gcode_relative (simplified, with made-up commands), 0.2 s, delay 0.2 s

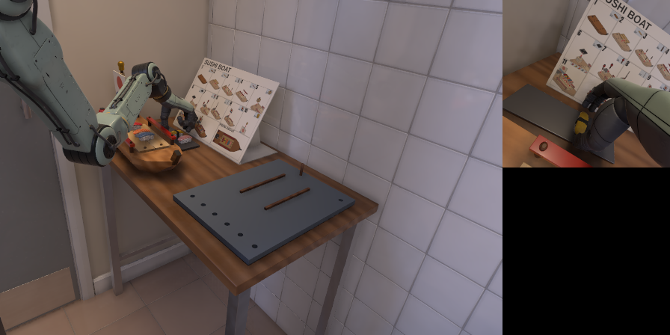R 467 552 882, 0 13 -99, 95 31 4, 63, tips 19 15 149, 31 97 150, 8 98 150, -13 49 79. Base. Camera 230 -644 1372, 38 80 -46, 92 -37 10

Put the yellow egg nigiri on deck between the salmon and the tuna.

G91 G1 X0.1 Y0.1 Z-2.5 A0.0 B0.0 C0.0 S63.4
